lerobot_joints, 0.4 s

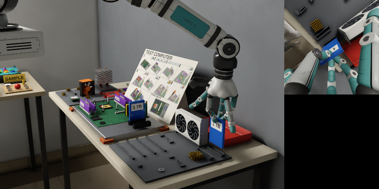R joints 36 79 44 5 59 -30, 642 -409 140, 2 7 -100, 99 -16 1, 6, tips 0 -12 147, 108 -35 134, 6 8 147, -6 8 147, -112 -37 130. Torso joints 862. Base. Camera -217 -1112 555, 58 76 -29, 80 -60 0
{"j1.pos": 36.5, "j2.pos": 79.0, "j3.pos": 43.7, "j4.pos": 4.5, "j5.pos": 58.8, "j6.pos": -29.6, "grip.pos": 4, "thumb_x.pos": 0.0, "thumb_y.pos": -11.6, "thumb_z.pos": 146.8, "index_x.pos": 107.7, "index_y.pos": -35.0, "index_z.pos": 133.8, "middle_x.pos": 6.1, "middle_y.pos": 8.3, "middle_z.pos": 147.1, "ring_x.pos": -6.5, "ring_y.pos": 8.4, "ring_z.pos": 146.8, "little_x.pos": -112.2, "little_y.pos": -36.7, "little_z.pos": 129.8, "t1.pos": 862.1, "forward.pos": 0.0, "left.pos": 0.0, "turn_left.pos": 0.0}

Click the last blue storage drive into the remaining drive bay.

{"j1.pos": 35.8, "j2.pos": 66.2, "j3.pos": 54.4, "j4.pos": 4.4, "j5.pos": 61.0, "j6.pos": -32.1, "grip.pos": 22, "thumb_x.pos": 0.0, "thumb_y.pos": 25.4, "thumb_z.pos": 111.7, "index_x.pos": 101.4, "index_y.pos": -32.7, "index_z.pos": 138.6, "middle_x.pos": -14.9, "middle_y.pos": -20.7, "middle_z.pos": 116.1, "ring_x.pos": 14.5, "ring_y.pos": -19.6, "ring_z.pos": 116.8, "little_x.pos": -101.3, "little_y.pos": -33.1, "little_z.pos": 139.0, "t1.pos": 862.2, "forward.pos": 0.0, "left.pos": 0.1, "turn_left.pos": 0.0}
